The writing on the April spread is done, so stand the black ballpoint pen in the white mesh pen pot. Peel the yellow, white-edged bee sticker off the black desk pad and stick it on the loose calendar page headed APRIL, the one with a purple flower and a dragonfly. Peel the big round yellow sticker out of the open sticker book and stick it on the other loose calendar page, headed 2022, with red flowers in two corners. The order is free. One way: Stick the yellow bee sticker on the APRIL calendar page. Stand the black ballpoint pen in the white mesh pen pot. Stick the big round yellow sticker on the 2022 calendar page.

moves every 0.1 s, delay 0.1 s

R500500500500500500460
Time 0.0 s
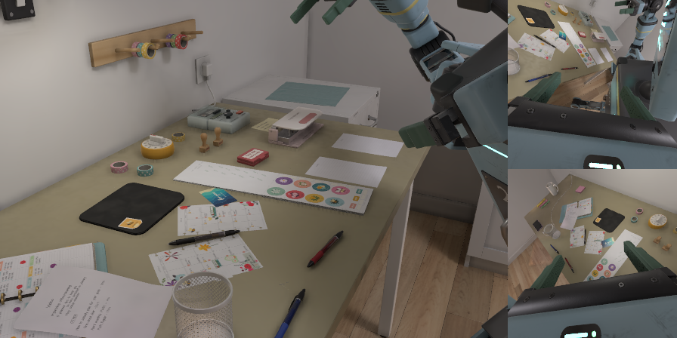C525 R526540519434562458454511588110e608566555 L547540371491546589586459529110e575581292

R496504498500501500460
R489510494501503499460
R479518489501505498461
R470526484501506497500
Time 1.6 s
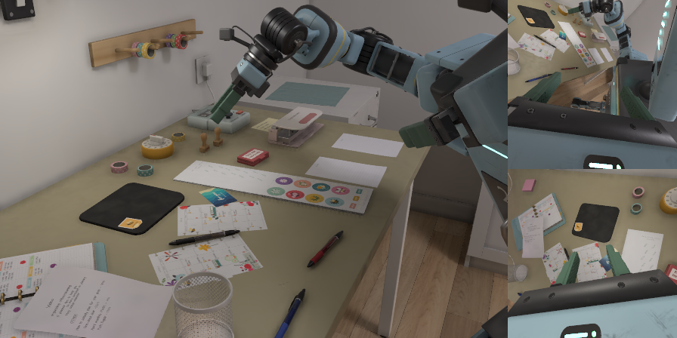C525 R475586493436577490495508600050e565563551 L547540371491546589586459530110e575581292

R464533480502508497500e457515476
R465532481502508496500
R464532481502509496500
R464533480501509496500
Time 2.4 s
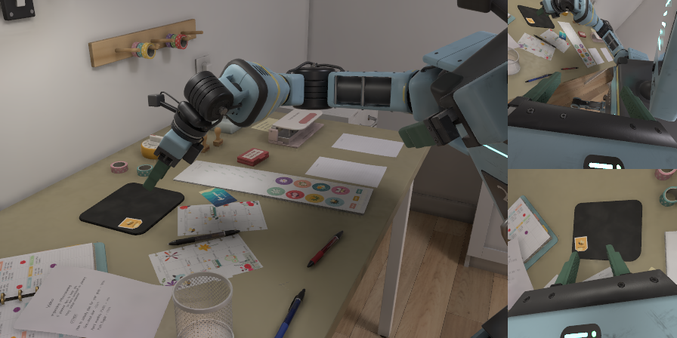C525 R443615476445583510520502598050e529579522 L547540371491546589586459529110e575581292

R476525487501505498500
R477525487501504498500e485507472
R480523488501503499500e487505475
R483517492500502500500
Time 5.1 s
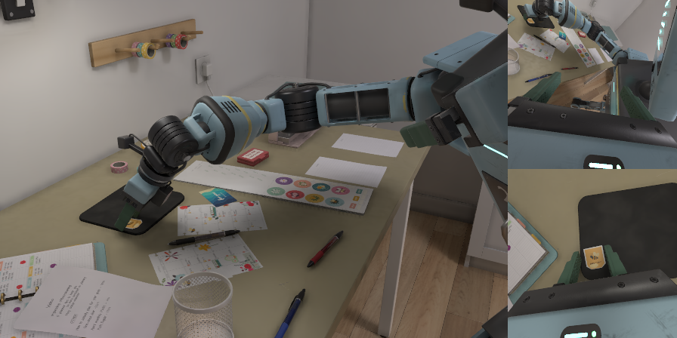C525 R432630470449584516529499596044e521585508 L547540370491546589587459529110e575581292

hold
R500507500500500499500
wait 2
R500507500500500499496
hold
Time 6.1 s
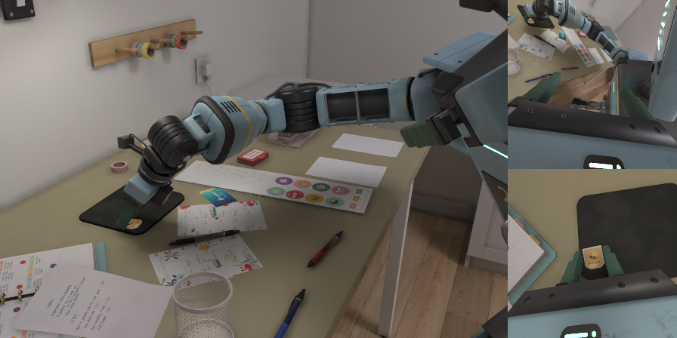C525 R432630471449585517529499596038e521585508 L547540371491546589587459529110e575581292

R500507500500500499500
hold
hold
hold
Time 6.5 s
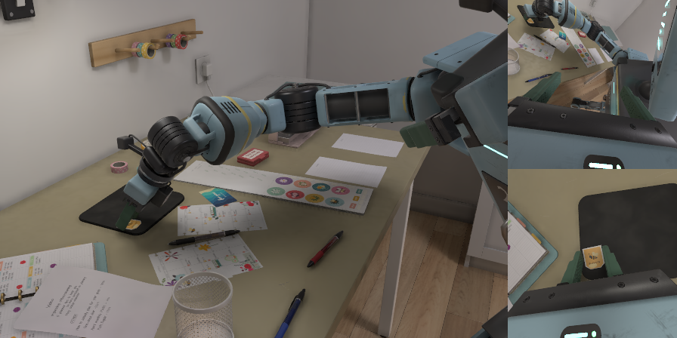C525 R432630470449584516529499596036e521585508 L547540370491546589587459529110e575581292

R500504501
R500501501
R500498501
R500494501
R500488501
R500486500
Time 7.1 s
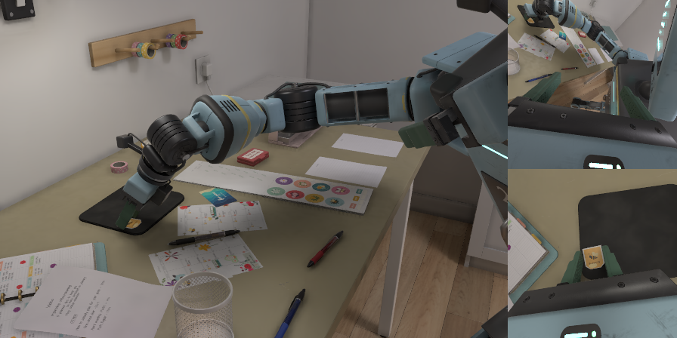C525 R432629470449585516528499596036e521584508 L547540371491546589586459529110e575581292

R500490500
hold
hold
hold
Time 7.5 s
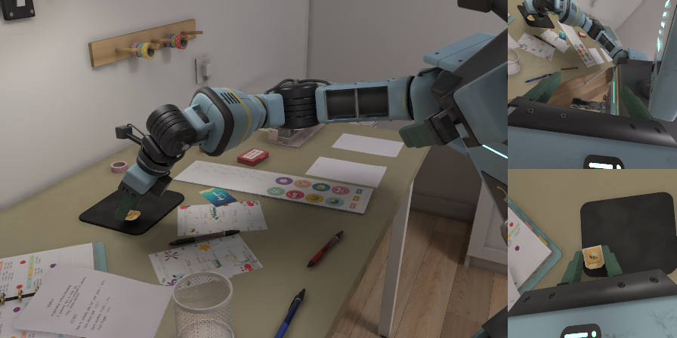C525 R432625470449585516529499596036e521583509 L547540371491546589586459529110e575581292

R506496495500497500500
R513492489500494500500
R522491483500490499500
R528493477500486499500
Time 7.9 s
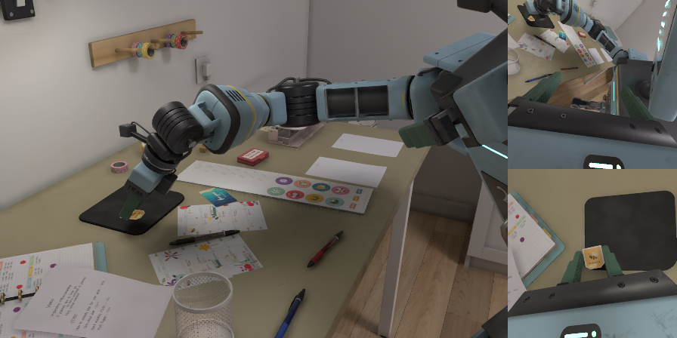C525 R438622466448585511520499598036e522582511 L547540371491546589586459529110e575581292

R532496474500484499500
R534499473500484499500
R534500473500484499500
R534501472500483498500
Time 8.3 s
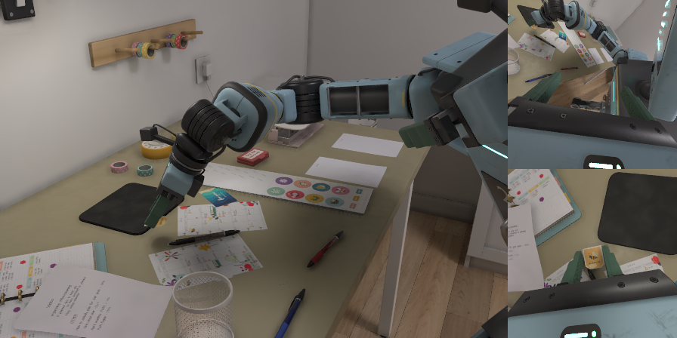C525 R452621454448585499496499600036e525583516 L547540371491546589586459529110e575581292

R534501472500484498500e503498506
R533503474499485499500
R529508477499487499500
R525514480500489499500
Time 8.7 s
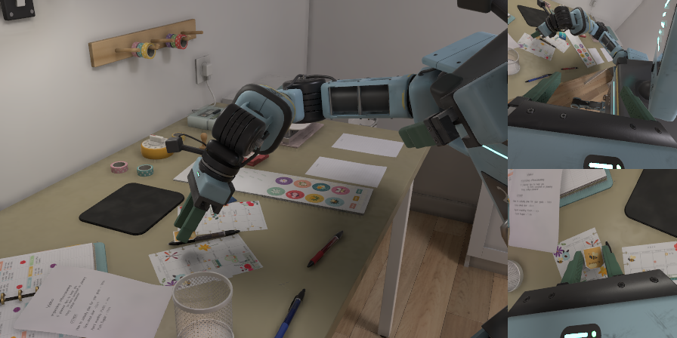C525 R466623442451586487473499596036e526583518 L547540371491546589586459529110e575581292

R518514485500493500500
R511512490500496500500
R506507495
hold
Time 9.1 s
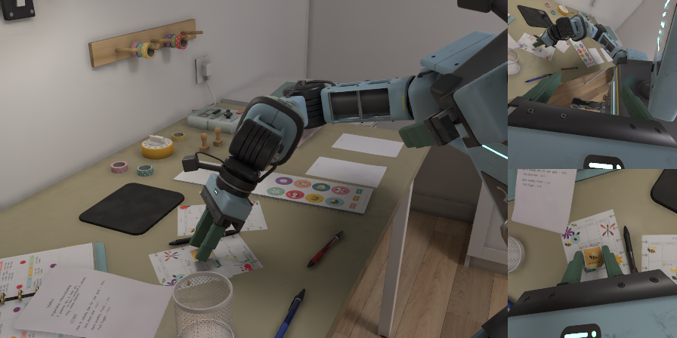C525 R472628437453586484466499594036e526586517 L547540371491546589586459529110e575581292

hold
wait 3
R500503500
R500505500
R500506500
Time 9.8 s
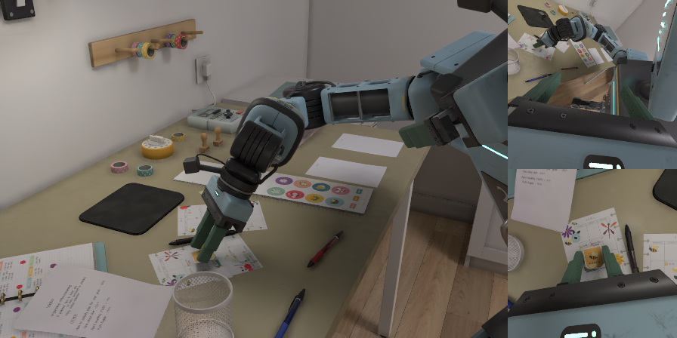C525 R472629437453587484466499594036e527586517 L547540371491546589586459529110e575581292

R500505500
R500505500
R500506500
R500506500
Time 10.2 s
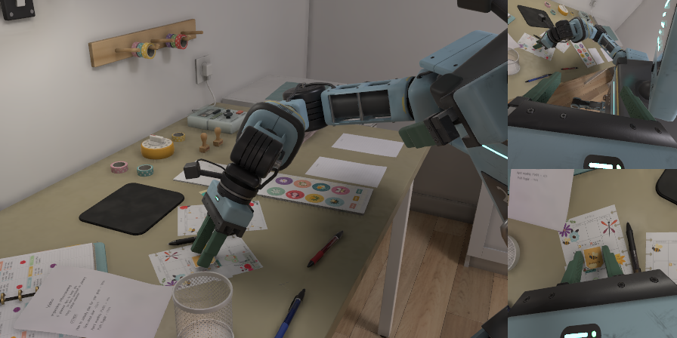C525 R472631438453586484466499594036e527587517 L547540371491546589586459529110e575581292

R500506500
R500500500
hold
hold
